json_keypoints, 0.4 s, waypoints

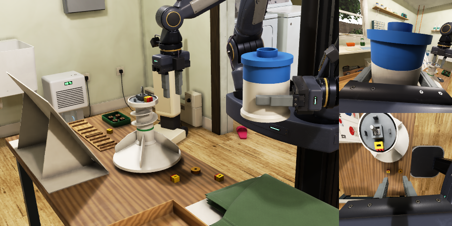R 443 -114 1003, 0 -1 -100, -100 -9 0, 36. L 461 269 1091, 73 -68 0, -68 -73 0, 98. Base. Camera 1086 877 1356, -50 -80 -34, -83 55 -5
{"right": {"points": [443.0, -113.2, 1123.1, 471.2, -111.2, 1003.1, 415.4, -116.5, 1003.0]}, "left": {"points": [372.8, 351.3, 1091.2, 420.5, 226.4, 1090.9, 500.8, 312.5, 1090.8]}, "base": [0.0, 0.0, 0.000]}

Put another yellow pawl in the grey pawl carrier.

{"right": {"points": [403.2, -19.5, 1005.9, 431.1, -16.7, 885.9, 375.3, -22.7, 885.9]}, "left": {"points": [372.8, 351.3, 1091.4, 423.8, 230.0, 1091.1, 497.4, 309.0, 1091.1]}, "base": [0.1, 0.1, 0.000]}
